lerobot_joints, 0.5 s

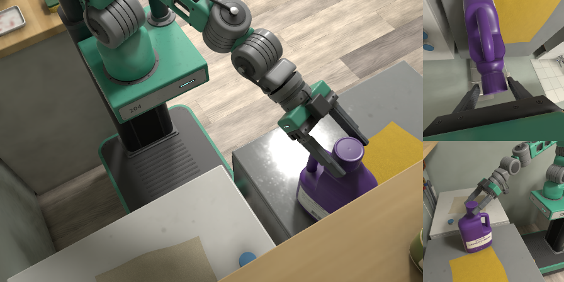R joints -21 -11 45 80 0 8 0, 678 236 272, 79 30 -53, -35 94 0, 73. Torso joints 530. Camera 933 -140 1007, -49 19 -85, 49 87 -8
{"j1.pos": -21.0, "j2.pos": -10.8, "j3.pos": 44.9, "j4.pos": 80.5, "j5.pos": 0.2, "j6.pos": 7.6, "j7.pos": 0.3, "grip.pos": 67, "t1.pos": 530.2}

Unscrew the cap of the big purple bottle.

{"j1.pos": -36.4, "j2.pos": -2.8, "j3.pos": 42.7, "j4.pos": 73.6, "j5.pos": 32.6, "j6.pos": 12.9, "j7.pos": 14.5, "grip.pos": 67, "t1.pos": 530.3}
